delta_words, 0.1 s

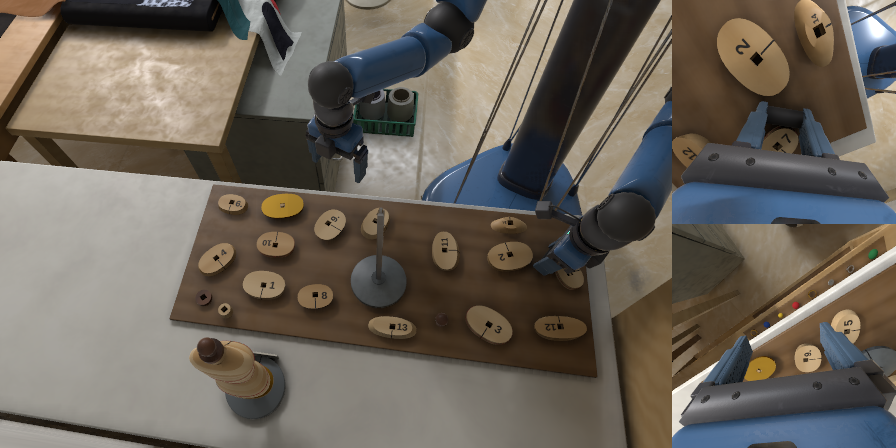R -46 798 576, 0 100 0, 84 0 -54, 94. L 363 866 382, -15 98 14, 68 0 73, 45. Base. Camera 891, -6 88 48, 100 6 0

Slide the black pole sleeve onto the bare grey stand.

R right 0 L up 3 close 8 B500500500
